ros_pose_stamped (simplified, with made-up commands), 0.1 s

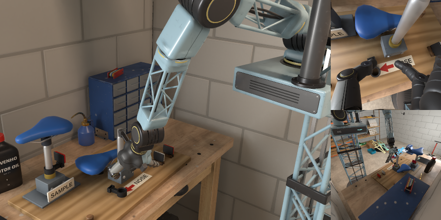R 430 481 99, 57 -9 -82, -4 -100 8, 47, tips 0 -36 176, 30 125 157, 0 34 178, -30 123 159. Camera -490 1113 801, 69 -62 -38, -66 -75 3
pose: {position: {x: 0.4300, y: 0.4806, z: 0.0990}, orientation: {x: 0.953, y: -0.008, z: 0.299, w: 0.042}}
gripper: {position: 0.0473}
thumb: {thumb_x: 0.0000, thumb_y: -0.0363, thumb_z: 0.1757}
index: {index_x: 0.0303, index_y: 0.1250, index_z: 0.1565}
middle: {middle_x: 0.0000, middle_y: 0.0343, middle_z: 0.1780}
ring: {ring_x: -0.0303, ring_y: 0.1229, ring_z: 0.1586}

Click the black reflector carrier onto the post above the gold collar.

pose: {position: {x: 0.4205, y: 0.4940, z: 0.0939}, orientation: {x: 0.974, y: -0.024, z: 0.224, w: 0.025}}
gripper: {position: 0.0476}
thumb: {thumb_x: 0.0000, thumb_y: -0.0369, thumb_z: 0.1759}
index: {index_x: 0.0303, index_y: 0.1245, index_z: 0.1562}
middle: {middle_x: 0.0000, middle_y: 0.0348, middle_z: 0.1775}
ring: {ring_x: -0.0303, ring_y: 0.1254, ring_z: 0.1569}
